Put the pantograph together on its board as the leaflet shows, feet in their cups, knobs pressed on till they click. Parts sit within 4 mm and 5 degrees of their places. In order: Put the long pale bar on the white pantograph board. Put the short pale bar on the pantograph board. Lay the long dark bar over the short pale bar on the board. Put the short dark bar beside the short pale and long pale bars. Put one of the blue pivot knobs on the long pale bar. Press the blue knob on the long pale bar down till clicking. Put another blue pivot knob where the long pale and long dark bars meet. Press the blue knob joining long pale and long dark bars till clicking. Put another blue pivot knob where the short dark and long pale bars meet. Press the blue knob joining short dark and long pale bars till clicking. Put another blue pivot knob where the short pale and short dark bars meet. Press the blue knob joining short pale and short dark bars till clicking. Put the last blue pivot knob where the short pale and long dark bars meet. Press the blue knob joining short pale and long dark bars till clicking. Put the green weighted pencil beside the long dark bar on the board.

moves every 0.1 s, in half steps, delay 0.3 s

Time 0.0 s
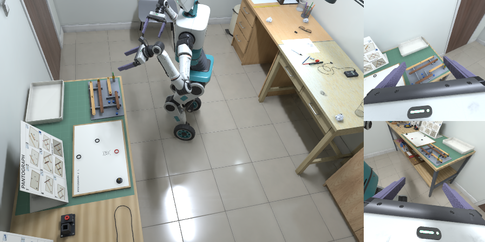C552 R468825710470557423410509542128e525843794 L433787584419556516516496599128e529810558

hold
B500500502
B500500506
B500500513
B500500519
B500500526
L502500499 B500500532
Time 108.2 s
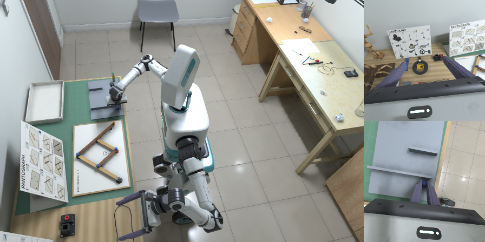C552 R420876565491595531596500527015e471802603 L460787343418556486480496598128e559810353

hold
R500488500
R500476497
R495466484500494500500
R487460467500488500500
R478462441500478500500
R472472421500470500500
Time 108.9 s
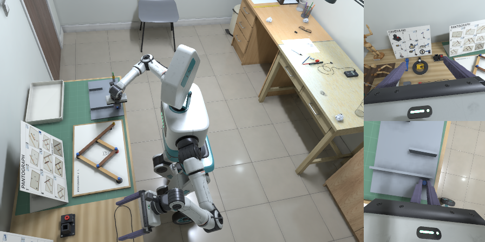C552 R420874564491595531596500527015e471801604 L460787343418556486480496598128e559810353

R468480409500466500500
R466484403500464500500e442506441
R465488401500464500500
R465490401500464500500
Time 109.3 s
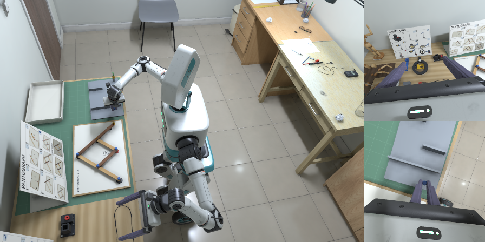C552 R416866553486595529591500542015e464802598 L460787343418556486480496598128e559810353

R467490400500464500500
R467490400498464501500
R467490400498462501500
R467494404498464501500
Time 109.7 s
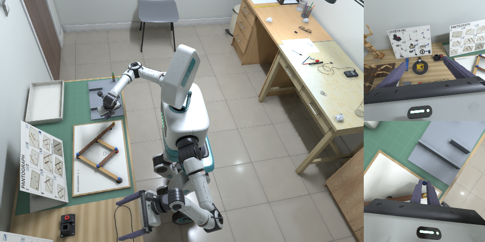C552 R409863531480595525576499565015e451804584 L460787343419556486480496598128e559810353

R471496412498468501500
R476500425498472501500
R480506445498480501500
R488514464498486501500
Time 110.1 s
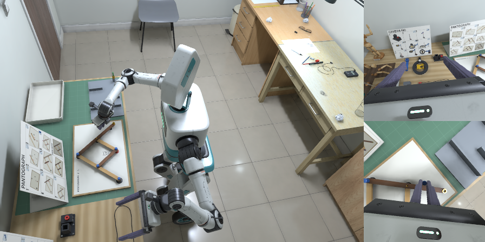C552 R402861509474595519556499583015e443804568 L460787343419556486480496598128e559810353

R494516482
R499514496
R500508500500500500500
hold
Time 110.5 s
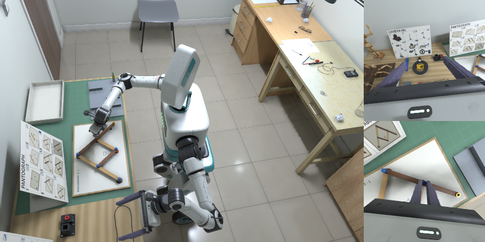C552 R397863497471595514542500591015e440804559 L460787343419556486480496598128e559810353

hold
hold
R501508502
R503516500
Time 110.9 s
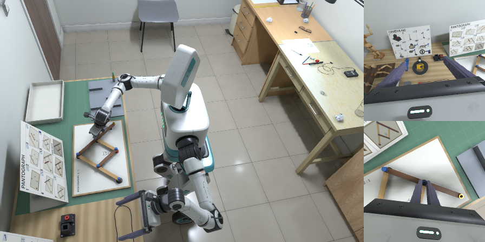C552 R397865496471595513541500591015e440805559 L460787343418556486480496598128e559810353

R503520500500500497500
R502518499500500497512
R502512499500500500500
hold
R500502500
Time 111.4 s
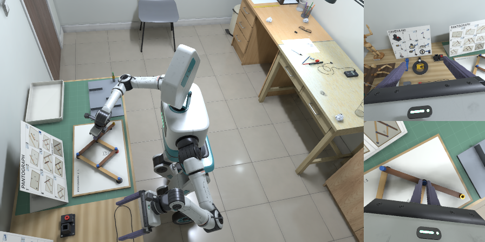C552 R398867496471595513541500591015e441806559 L460787343418556486480496598128e559810353

hold
hold
R500496500
R498488501
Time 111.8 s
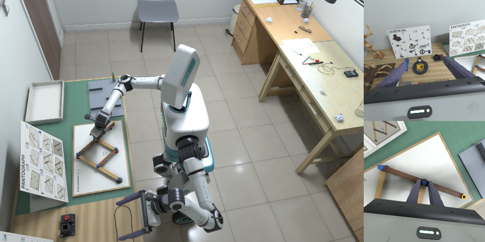C552 R398869496471595513541499591027e441807559 L460787343418556486480496598128e559810353

R496478501
R491480504
R486486505
R489492506
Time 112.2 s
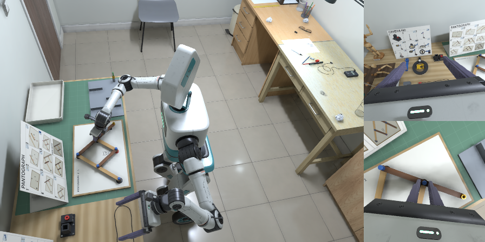C552 R398868496471595513541500591027e441806559 L460787343418556486480496598128e559810353

hold
hold
R500500500500500500473
hold
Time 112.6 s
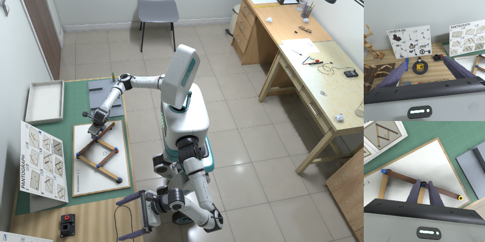C552 R396865497471595513541500591027e440805559 L460787343418556486480496598128e559810353

hold
hold
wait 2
R500502500
R500506500
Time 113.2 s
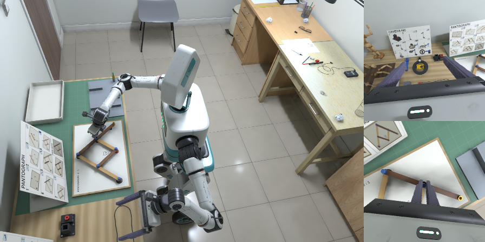C552 R396864497471595513541500591001e440805559 L460787343418556486480496598128e559810353

R500512500
R500516500
R502520499
R503528500
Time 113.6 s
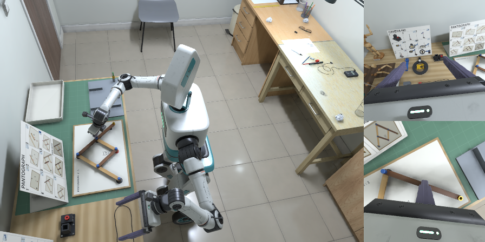C552 R396865497471595513541500591000e440805559 L460787343418556486480496598128e559810353

R501534502
R503540500
R503544500
R503546500
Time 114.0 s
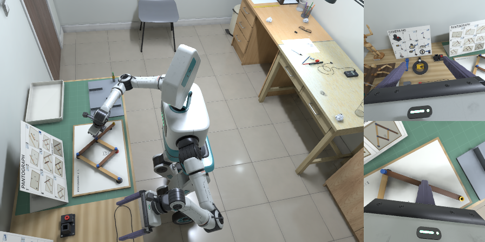C552 R395866497470595513541500591000e441805559 L460787343418556486480496598128e559810353

hold
hold
R503534500
R503520500
R503498500
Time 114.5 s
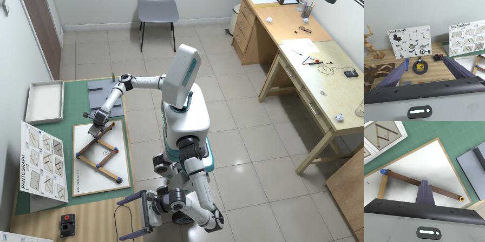C552 R395866497470594513541500591000e441806559 L461787343418556486480496598128e559810353

R502474506499500498534
R503458523
R505456546
R506468574500502500500
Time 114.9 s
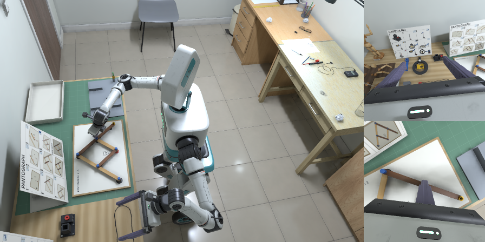C552 R396865497472595513541499591000e440805559 L460787343419556486480496598128e559810353

R506474594e528480579
R506482604500502500500e537482585
R507488608500502500500e547482588
R508494607
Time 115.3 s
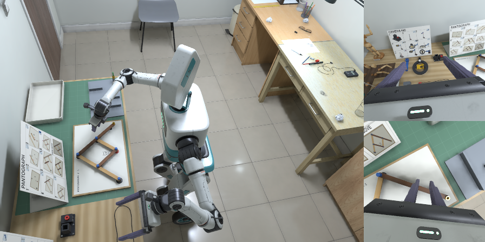C552 R396857509471595513542500591034e442802568 L460787343418556486480496598128e559810353

R508492607500504500500
R508492607
R507492608502502499500
R507494608502502499500
